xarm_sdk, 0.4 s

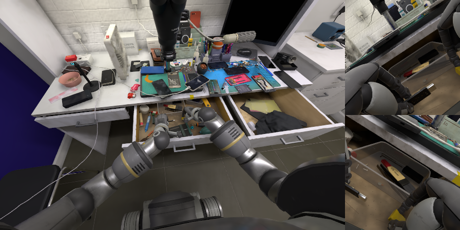R 609 -128 20, 3 26 -97, 100 6 5, 5, tips 16 27 104, 13 52 105, 6 38 53, -9 36 47, -18 35 43. L 598 -25 27, 38 -16 -91, -92 -6 -38, 0, tips 13 -32 104, 20 -42 105, 5 -43 104, -9 -36 47, -18 -35 43. Camera 261 -10 581, 56 -8 -83, -15 -99 0
right.set_servo_cartesian([608.9, -128.4, 19.9, 177.3, -14.7, 94.3])
right.set_gripper_position(52)
right.move_thumb(16.3, 27.3, 104.4)
right.move_index(12.9, 51.9, 105.0)
right.move_middle(5.5, 37.7, 53.1)
right.move_ring(-8.7, 35.9, 46.8)
right.move_little(-18.4, 35.3, 42.8)
left.set_servo_cartesian([597.6, -24.9, 27.2, -157.5, -10.1, -90.3])
left.set_gripper_position(0)
left.move_thumb(13.3, -32.2, 104.3)
left.move_index(20.2, -42.5, 105.3)
left.move_middle(4.8, -43.0, 104.4)
left.move_ring(-8.7, -35.7, 47.1)
left.move_little(-18.3, -34.7, 42.9)

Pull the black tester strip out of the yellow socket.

right.set_servo_cartesian([608.7, -128.0, 16.0, 177.3, -14.7, 94.3])
right.set_gripper_position(0)
right.move_thumb(15.4, 45.3, 98.4)
right.move_index(16.1, 34.7, 98.1)
right.move_ring(-9.0, 35.2, 47.4)
right.move_little(-18.1, 35.4, 42.9)
left.set_servo_cartesian([598.3, -24.8, 17.8, -157.9, -9.9, -90.3])
left.move_thumb(15.6, -51.4, 96.0)
left.move_index(17.5, -33.6, 101.4)
left.move_middle(4.6, -36.6, 101.8)
left.move_ring(-9.0, -35.2, 46.7)
left.move_little(-17.7, -33.9, 43.5)
